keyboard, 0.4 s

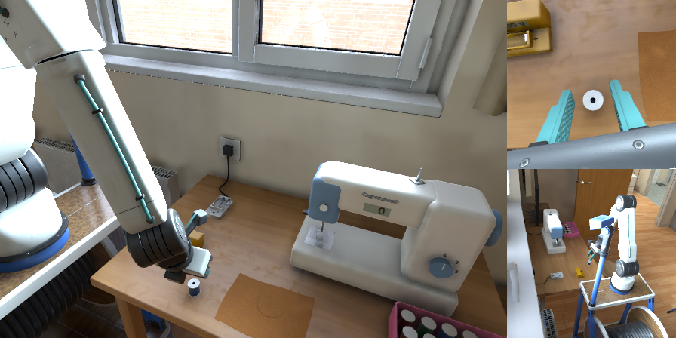R -116 538 471, 13 87 47, 96 0 -27, 42. Camera 611, 2 49 87, 100 -4 0

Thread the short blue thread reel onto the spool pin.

> a4 f11
